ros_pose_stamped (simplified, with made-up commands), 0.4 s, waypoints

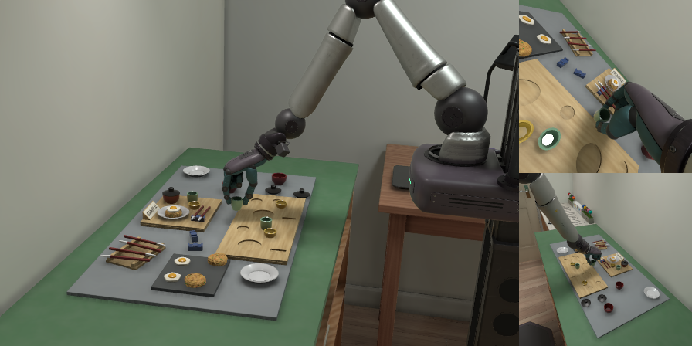R 578 14 72, 9 2 -100, 94 32 9, 14, tips 15 26 125, 15 65 126, 7 45 63, -10 42 56, -22 42 51. Base. Camera 211 1467 689, 20 -92 -34, -98 -22 3
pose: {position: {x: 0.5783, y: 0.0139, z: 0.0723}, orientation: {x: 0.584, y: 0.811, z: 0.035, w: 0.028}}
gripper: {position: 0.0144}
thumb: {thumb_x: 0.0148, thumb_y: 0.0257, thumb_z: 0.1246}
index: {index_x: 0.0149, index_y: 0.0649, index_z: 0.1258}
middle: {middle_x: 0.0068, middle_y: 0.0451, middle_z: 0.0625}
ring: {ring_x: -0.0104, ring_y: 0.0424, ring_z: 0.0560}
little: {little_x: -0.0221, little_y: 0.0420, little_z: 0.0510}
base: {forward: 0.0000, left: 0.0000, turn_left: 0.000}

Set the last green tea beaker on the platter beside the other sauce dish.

pose: {position: {x: 0.5222, y: -0.0890, z: 0.0713}, orientation: {x: 0.597, y: 0.801, z: 0.036, w: 0.026}}
gripper: {position: 0.0000}
thumb: {thumb_x: 0.0156, thumb_y: 0.0351, thumb_z: 0.1227}
index: {index_x: 0.0163, index_y: 0.0559, index_z: 0.1235}
middle: {middle_x: 0.0068, middle_y: 0.0451, middle_z: 0.0629}
ring: {ring_x: -0.0101, ring_y: 0.0422, ring_z: 0.0563}
little: {little_x: -0.0214, little_y: 0.0412, little_z: 0.0516}
